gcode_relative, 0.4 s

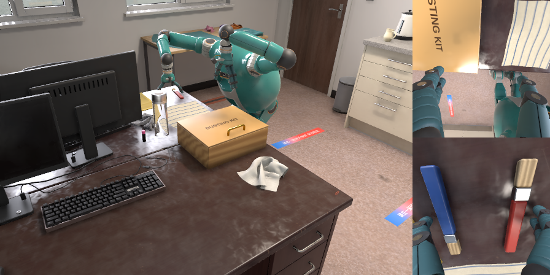R 430 -222 10, 0 0 -100, -99 11 0, 126, tips 0 -92 134, 12 91 135, -12 91 135. L 387 309 258, 0 0 -100, 0 -100 0, 126, tips 0 75 145, 12 -74 147, -12 -74 147. Base. Camera 1302 1485 810, -49 -71 -51, -83 56 1

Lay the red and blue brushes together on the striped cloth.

T1 G91 G1 X0.0 Y0.1 Z-5.1
